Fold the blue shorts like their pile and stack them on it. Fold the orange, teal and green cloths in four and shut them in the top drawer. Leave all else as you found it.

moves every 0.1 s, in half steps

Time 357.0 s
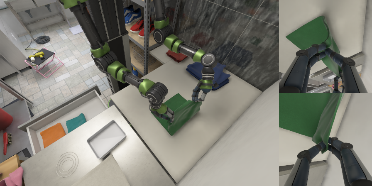C555 R534675332563575480572434477000t500495646i512505647m488506647e446623394 L578675364481595476510478403000t500507645i512493646m488495646e530623459

R473522552500504497500 L474522550499504492500
R473526552 L472526549500504490500
R472530549500504497500 L473528548500504490500
R473532548 L473532548502504491500
R475534546498504499500 L476534544502504491500
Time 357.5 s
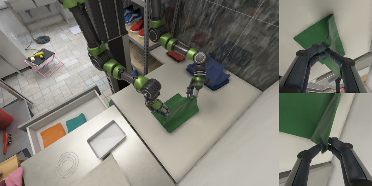C555 R529680342563574478570433476000t500495646i512505647m488506647e438626402 L573680374486596477506477403000t500507645i512493646m488495646e522626468

R476534544 L477534543502504491500
R474538543498504499500 L478536541502504491500
R475540542 L477540543502506491500
R477542540500504497500 L478542541500506490500
R476544537 L478544539500504490500
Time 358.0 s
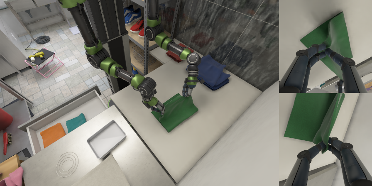C555 R525688350563573476569432475000t500495646i512505647m488506647e431628408 L569688382491597478502478402000t500507645i512493646m488496646e516628474

R478546536 L480546535502504491500
R479546534500502497500 L483546532502504491500
R480546530 L485548529503504492500
R480548525500504497500 L485550526505504491500
R482548524 L485554523505504491500
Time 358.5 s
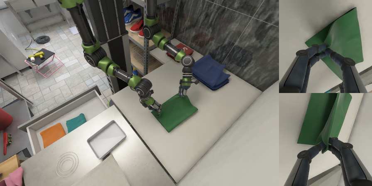C555 R521698356564572475567431474000t500495646i512505647m488506647e426628411 L566698388496598480498480402000t500507645i512493646m488496646e512628479

R483548522 L486554522505502491500
R485542519498502499500 L489548517505502494500
R489534514 L493538512504502495500
L495524509
R495510504
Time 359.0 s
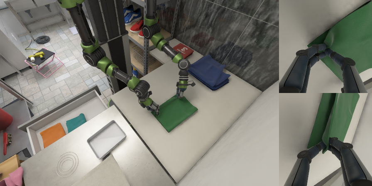C555 R519705359564572473567430473000t500495646i512505647m488506647e424628412 L564706390499598482496482402000t500507645i512493646m488496646e511628480

L498504503501500498500
L499500502
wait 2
Rt500526484m500478488 Lt500477487i500518491m500517491
Rt500514491i500490494m500489493 Lt500487492i500510495m500508495
R498496499t500491498i500511499m500510498 Lt500506498i500493499m500490499
